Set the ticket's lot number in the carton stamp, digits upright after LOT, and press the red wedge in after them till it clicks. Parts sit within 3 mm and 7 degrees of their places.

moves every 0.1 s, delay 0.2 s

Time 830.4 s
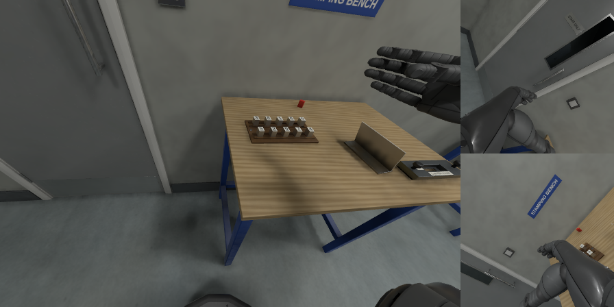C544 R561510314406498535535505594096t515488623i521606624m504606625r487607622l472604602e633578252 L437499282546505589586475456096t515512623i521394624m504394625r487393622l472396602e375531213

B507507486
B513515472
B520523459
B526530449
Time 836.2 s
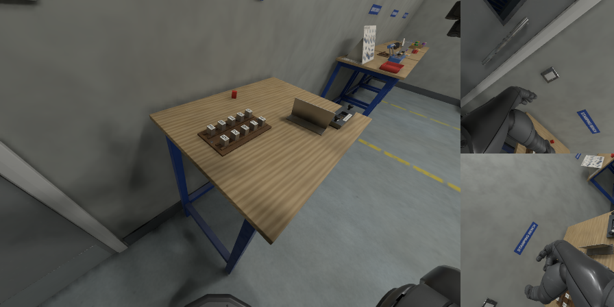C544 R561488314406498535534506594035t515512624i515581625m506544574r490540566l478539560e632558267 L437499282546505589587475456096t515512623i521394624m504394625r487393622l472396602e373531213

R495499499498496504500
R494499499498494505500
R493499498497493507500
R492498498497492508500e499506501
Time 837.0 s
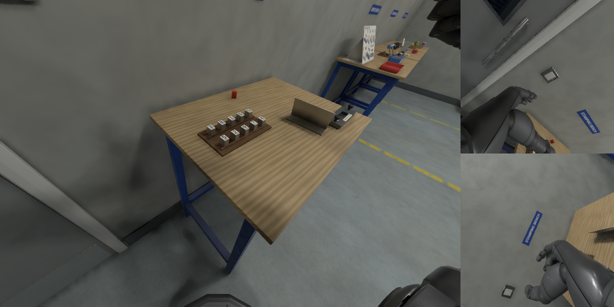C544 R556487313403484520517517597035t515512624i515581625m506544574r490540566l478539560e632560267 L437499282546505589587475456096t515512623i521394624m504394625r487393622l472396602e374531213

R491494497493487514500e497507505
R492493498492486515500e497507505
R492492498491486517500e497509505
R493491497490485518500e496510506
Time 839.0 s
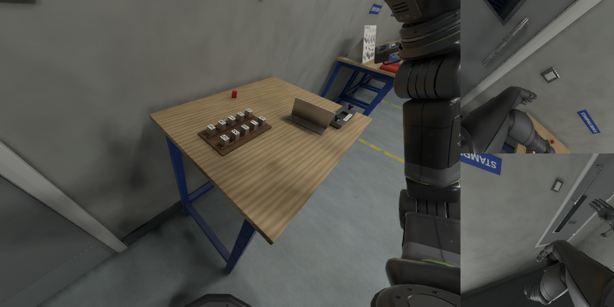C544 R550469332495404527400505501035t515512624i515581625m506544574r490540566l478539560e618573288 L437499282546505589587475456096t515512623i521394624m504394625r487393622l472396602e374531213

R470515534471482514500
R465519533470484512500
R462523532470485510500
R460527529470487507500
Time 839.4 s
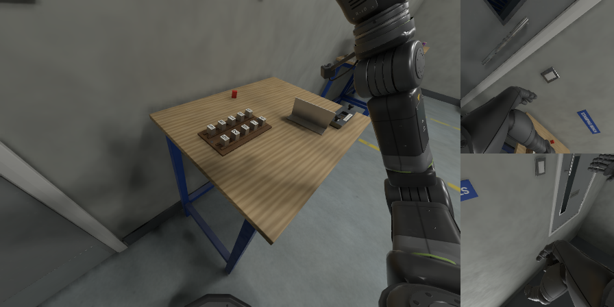C544 R540475348503422563404479479035t515512624i515581625m506544574r490540566l478539560e612570295 L437499282546505589587475456096t515512623i521394624m504394625r487393622l472396602e374531213

R459531526470488506500
R459533522470490504500e487483514
R460537519471492502500e489480512
R463539515472495500500e491477510
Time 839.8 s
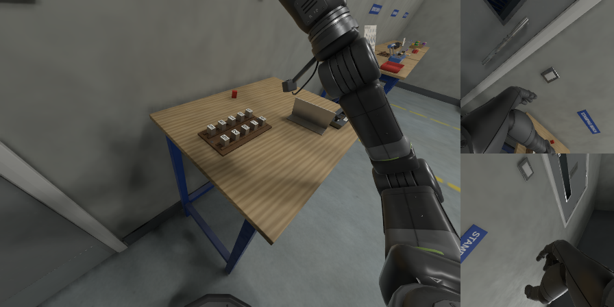C544 R523488361496454589412459475035t515512624i515581625m506544574r490540566l478539560e607565302 L437499282546505589587475456096t515512623i521394624m504394625r487393622l472396602e374531213

R466543513472498499500e490478510
R471543511473500498500e490477509
R477544508474502497500e491477507
R482544506475503496500e491478506
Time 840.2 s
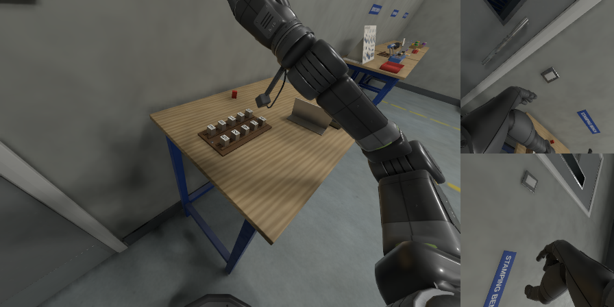C544 R508506368491492599413451488035t515512624i515581625m506544574r490540566l478539560e602557307 L437499282546505589587475456096t515512623i521394624m504394625r487393622l472396602e374531213

R488544504477505495500e492476504
R494543503479507494500e493477503
R500540502480509494500e493477502
R504538501481511494500e493478502
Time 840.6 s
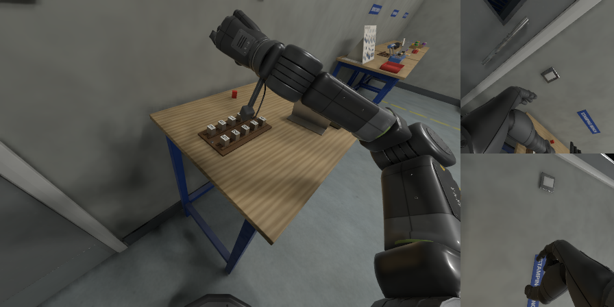C544 R502526371497525597411456509035t515512624i515581625m506544574r490540566l478539560e599548309 L437499282546505589587475456096t515512623i521394624m504394625r487393622l472396602e374531213

R509535500483511493500e495479500
R514533500485512493500e495479499
R517528499487512493500e497480498
R519525498488513494500e497481498
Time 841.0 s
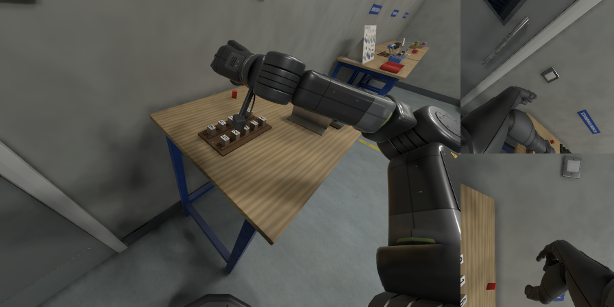C544 R505542372514548587411469532035t515512624i515581625m506544574r490540566l478539560e596540310 L437499282546505589587475456096t515512623i521394624m504394625r487393622l472396602e374531213

R521521498489513494500e496483499
R522518498491513494500e496485497
R522516497492512494500e498486497
R521513497493511495500e497487497
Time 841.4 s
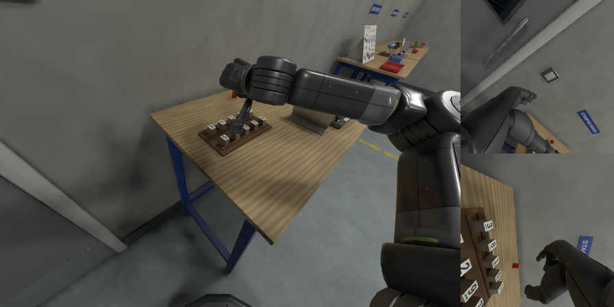C544 R513552371533559574416483551035t515512624i515581625m506544574r490540566l478539560e595532309 L437499282546505589586475456096t515512623i521394624m504394625r487393622l472396602e374531213

R520510497494510496500e498489497
R519509496495510496500e498489497
R517506496497509496500e498491498
R514504497497507497500e498492498
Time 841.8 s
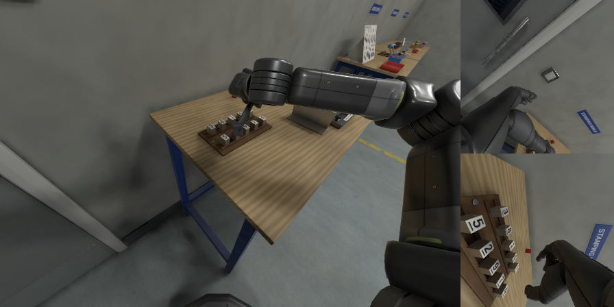C545 R522558369547562562424493564035t515512624i515581625m506544574r490540566l478539560e595527307 L437499282546505589587475456096t515512623i521394624m504394625r487393622l472396602e374531213

R511503498498505498500e499494498
R509502498498504498500e499494498
R506501498499503498500
hold
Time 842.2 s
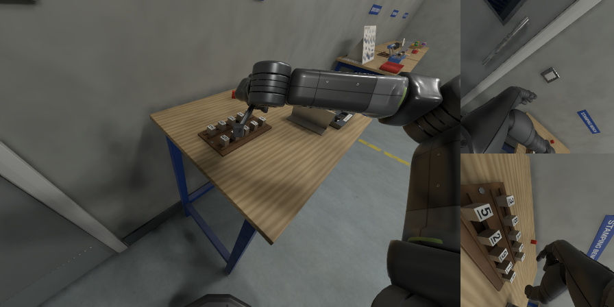C544 R528561368555562555430499571035t515512624i515581625m506544574r490540566l478539560e595524307 L437499282546505589587475456096t515512623i521394624m504394625r487393622l472396602e374531213

R501499499
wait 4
R501499498
hold
R501498499
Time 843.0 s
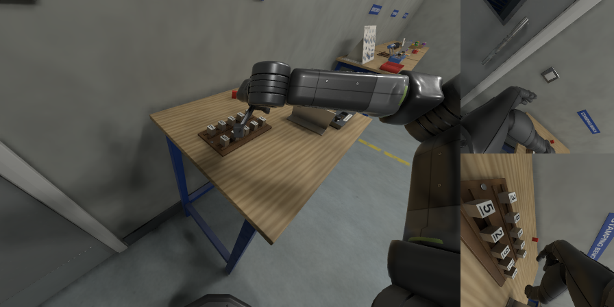C544 R529561368557562554431500573035t515512624i515581625m506544574r490540566l478539560e594523306 L437499282546505589587475456096t515512623i521394624m504394625r487393622l472396602e374531213

hold
hold
hold
R499513498t500506500i500495500
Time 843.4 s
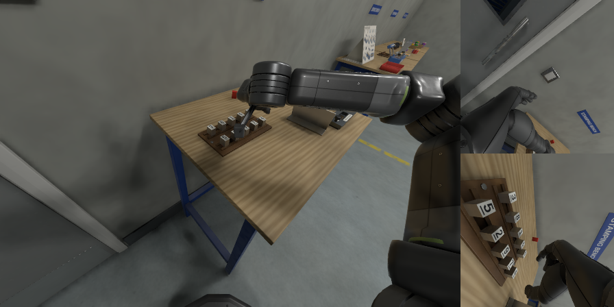C544 R529561368557562554431500573035t515512624i515581625m506544574r490540566l478539560e595523306 L437499282546505589587475456096t515512623i521394624m504394625r487393622l472396602e374531213

R497526497500501501500
R497533497t500506500i500495500
R498529498t500504500i500495500
R499522498t500504500
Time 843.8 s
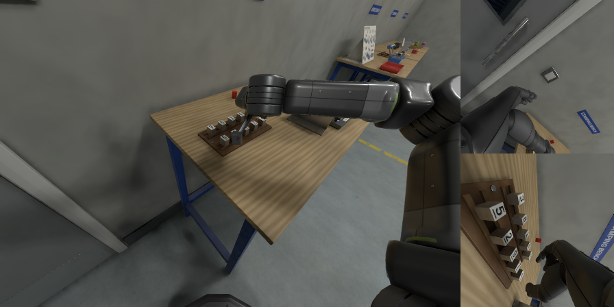C544 R528567368557562553432500573029t515517624i515577625m506544574r490540566l478539560e594525307 L437499282546505589587475456096t515512623i521394624m504394625r487393622l472396602e374531213

R500515498i500496500e498502502
R500507499t500504500i500496500e498500501
R500502499t500504500i500496500
Rt500504500i500496500
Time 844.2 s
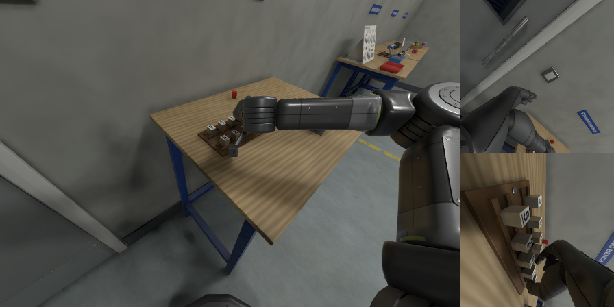C544 R528576367557562553432500573022t516521624i515573625m506544574r490540566l478539560e593529309 L437499282546505589587475456096t515512623i521394624m504394625r487393622l472396602e374531212

R501499499t499504500i499496500
R501499499t499504500i499496500
Rt500504500i500495500
Rt500504500i500495500
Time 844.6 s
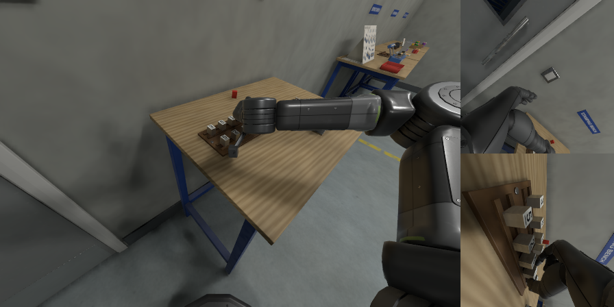C544 R528576367557563553432499573016t515526624i515568625m506544574r490540566l478539560e593528309 L437499282546505589587475456096t515512623i521394624m504394625r487393622l472396602e374531212

Rt500504500i500495500
Rt500503499i500497499
R500497499t501510497i502490497m500500498r500501498l501500498
R500489499t502517494i503483494m500500497r500500497
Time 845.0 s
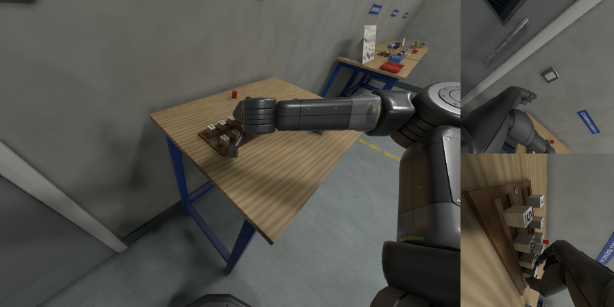C544 R528576367557563553432499573011t515528625i515565626m506544574r490540566l478539560e593528309 L437499282546505589587475456096t515512623i521394624m504394625r487393622l472396602e374531213

R500478499t502520493i503481493l501500497
R501465499500500500500t502519494i503481493m500500497r500500497
R503458500m500500497r500500497l501500497
R512455503m500500497r500500497e508486489
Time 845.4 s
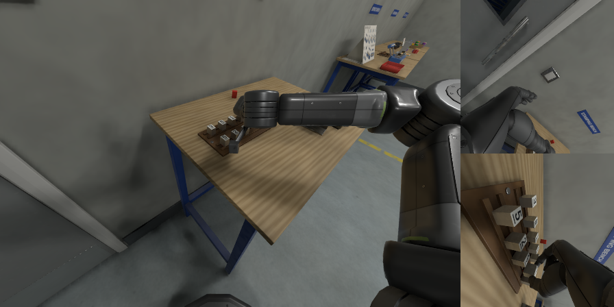C544 R528571367557563553432500573009t515530624i515563625m506544572r490540564l479539557e593527308 L437499282546505589587475456096t515512623i521394624m504394625r487393622l472396602e374531212

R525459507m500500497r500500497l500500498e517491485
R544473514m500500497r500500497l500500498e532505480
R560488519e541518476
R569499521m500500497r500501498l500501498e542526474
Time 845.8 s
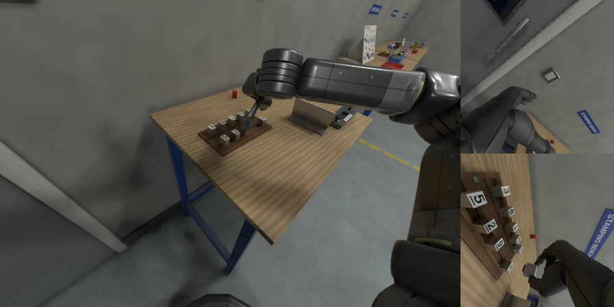C544 R534555369557563553432500573009t515530624i516563625m506544568r490540560l479539554e597523304 L437499282546505589586475456096t515512623i521394624m504394625r487393622l472396602e374531213

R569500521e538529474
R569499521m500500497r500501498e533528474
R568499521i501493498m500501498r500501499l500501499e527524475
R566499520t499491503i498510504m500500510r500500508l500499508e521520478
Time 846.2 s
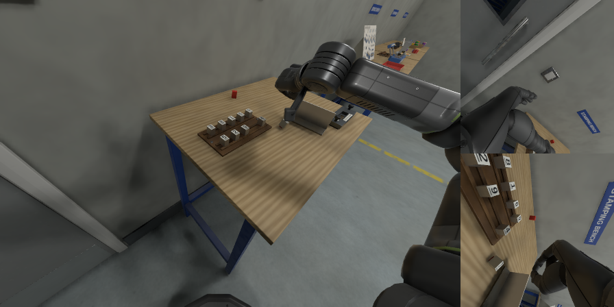C544 R561554378557563553432500573000t516541621i518552621m506544565r490541558l479540552e613532294 L437499282546505589586475456096t515512623i521394624m504394625r487393622l472396602e374531213

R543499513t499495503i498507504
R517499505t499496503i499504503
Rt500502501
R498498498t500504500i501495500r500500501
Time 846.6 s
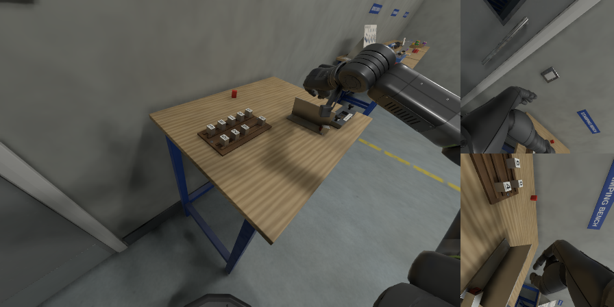C545 R582554385557563553432500573000t515536624i516559625m506543573r490540565l478539559e622539286 L437499282546505589587475456096t515512623i521394624m504394625r487393622l472396602e373531213

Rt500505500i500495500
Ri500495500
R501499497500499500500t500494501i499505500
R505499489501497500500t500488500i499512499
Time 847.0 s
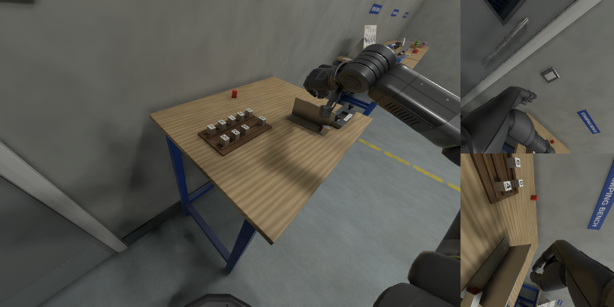C545 R582554385557563553432500573000t515540624i516554626m506544574r490541566l478539560e622540285 L437499282546505589587475456096t515512623i521394624m504394625r487393622l472396602e374531213

R511498480502492499500t500483500i499518500
R517499471503486499500t500482500i499519500
R521500465503480498500t500484500i500516500
R525504461503476498500i500510500
